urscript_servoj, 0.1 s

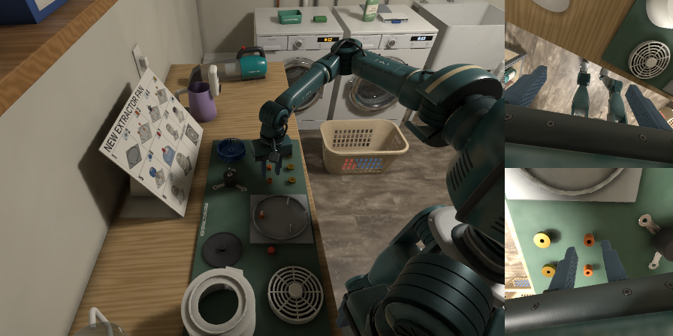R joints 84 78 -98 108 -96 77 -58, 399 -394 56, 1 0 -100, 100 -1 1, 34. L joints 115 41 -99 100 -71 94 -122, 449 172 261, 0 0 -100, 0 -100 0, 110. Torso joints 466. Base. Camera 605 225 709, -17 -69 -70, -97 25 -2
servoj([1.4700, 1.3547, -1.7068, 1.8851, -1.6721, 1.3436, -1.0200]) # right
rq_move(177) # right
servoj([2.0009, 0.7117, -1.7274, 1.7444, -1.2306, 1.6410, -2.1207]) # left
rq_move(0) # left
set_torso([0.466])
set_base([0.000, 0.000, 0.0000])

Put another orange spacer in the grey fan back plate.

servoj([1.4557, 1.3452, -1.7124, 1.8774, -1.6809, 1.3263, -1.0174]) # right
servoj([2.0008, 0.7112, -1.7276, 1.7435, -1.2307, 1.6410, -2.1211]) # left
set_base([0.000, 0.000, -0.0001])
